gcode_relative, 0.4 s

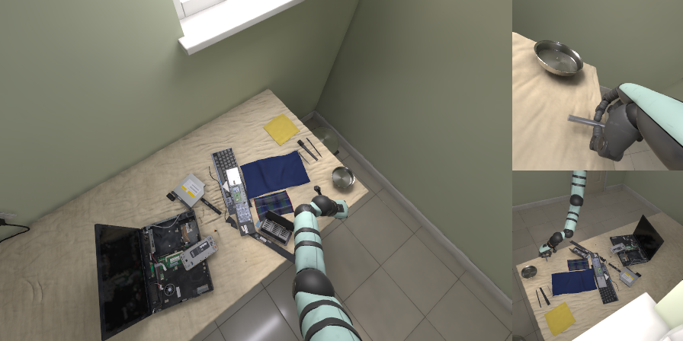R 192 -423 782, 0 0 -100, -49 -87 0, 0, tips 15 35 108, 21 53 109, 5 45 64, -12 42 58, -28 40 52. Base. Camera 246 -34 1710, 30 -22 -93, -59 -81 0

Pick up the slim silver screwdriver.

G91 G1 X1.8 Y1.5 Z62.9 A0.0 B0.0 C12.2 S0.5
